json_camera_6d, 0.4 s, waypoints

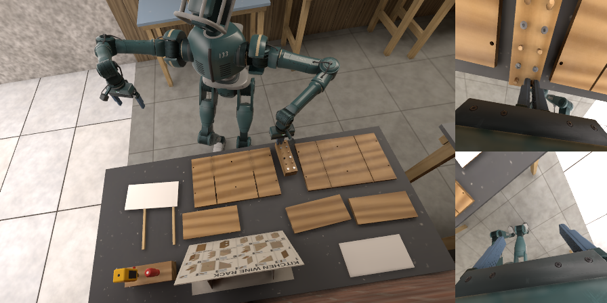R -454 -223 1102, 9 48 87, -97 -15 18, 110. L 265 -49 1200, 8 48 87, -99 16 0, 6. Base. Camera 1105, -8 -48 -87
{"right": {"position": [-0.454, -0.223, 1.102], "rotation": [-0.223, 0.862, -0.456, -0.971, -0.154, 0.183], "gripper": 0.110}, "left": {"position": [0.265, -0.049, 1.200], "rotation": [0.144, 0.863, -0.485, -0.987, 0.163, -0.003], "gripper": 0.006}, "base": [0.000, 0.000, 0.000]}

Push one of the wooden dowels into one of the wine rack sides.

{"right": {"position": [-0.454, -0.223, 1.101], "rotation": [-0.223, 0.862, -0.456, -0.971, -0.154, 0.183], "gripper": 0.110}, "left": {"position": [0.247, -0.064, 1.164], "rotation": [0.144, 0.863, -0.485, -0.987, 0.163, -0.004], "gripper": 0.000}, "base": [0.000, 0.000, 0.000]}
